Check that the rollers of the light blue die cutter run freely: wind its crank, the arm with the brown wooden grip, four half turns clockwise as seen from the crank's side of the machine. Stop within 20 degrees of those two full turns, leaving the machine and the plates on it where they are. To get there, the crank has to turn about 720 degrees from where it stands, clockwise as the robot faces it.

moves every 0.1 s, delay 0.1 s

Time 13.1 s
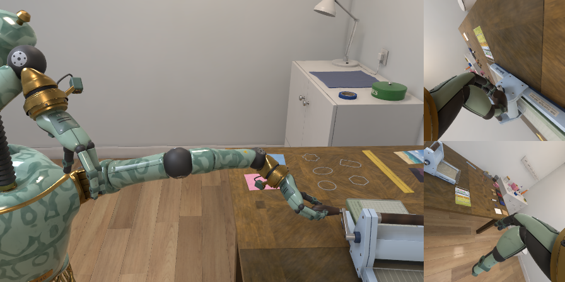C526 R445582385499600500573500432080t513490603i518589604m503590605e387574386 L565639447591541507501482598021t514478604i518444606m503446605e477606446

L496490491
hold
hold
hold
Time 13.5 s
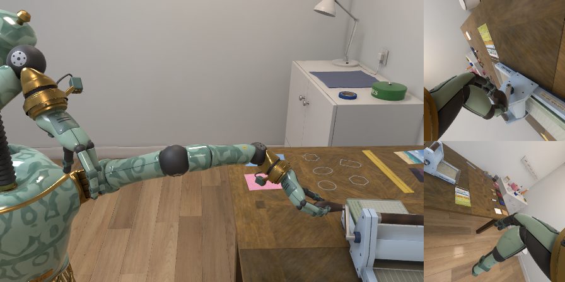C526 R445582385500600500573500432080t513490603i518589604m503590605e387574385 L565635443591540507500482598021t514479604i518444606m503446605e475604444

hold
hold
L496498499
hold
hold
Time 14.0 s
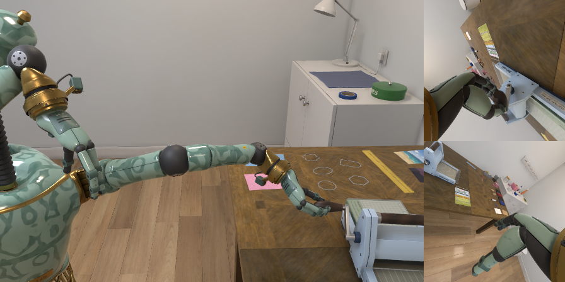C526 R445582385499600500573500432080t513490603i518589604m503590605e387574385 L565635443591540507500482598021t514479604i518444606m503446605e475604443

hold
L496500499t500489498i499509498m500503499
Lt500499500i500501500m500501500
Lt500501500i500498500m500498500
L497499500t501502500i500497500m500496500
Lt501503500i500496500m500495500
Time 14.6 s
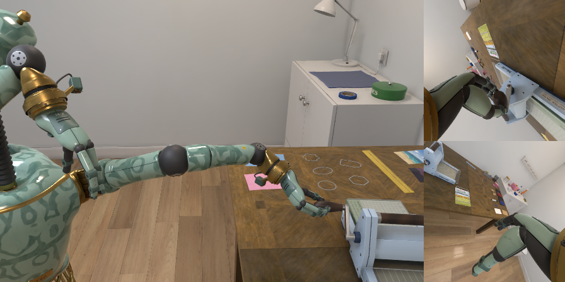C526 R445582385500600500573500432080t513490603i518589604m503590605e387574385 L565635442591540507500482598024t513481605i518443606m503446605e475604443

Lt500507500i500493500m500491500
Lt499514499i500486499m500484500
Lt499516500i500483500m500481500
L498500500
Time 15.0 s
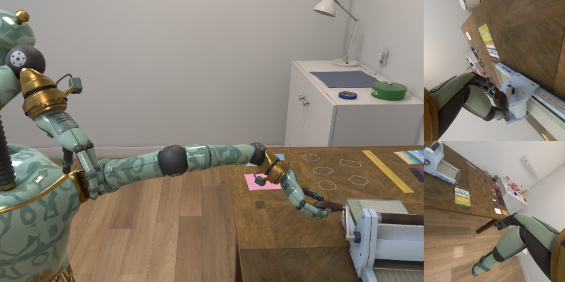C526 R445582385500600500573500432080t513490603i518589604m503590605e387574385 L564634442591540507500482598034t514485605i518438606m503439605e475604443

Lt500506500i500493500
hold
hold
hold
hold
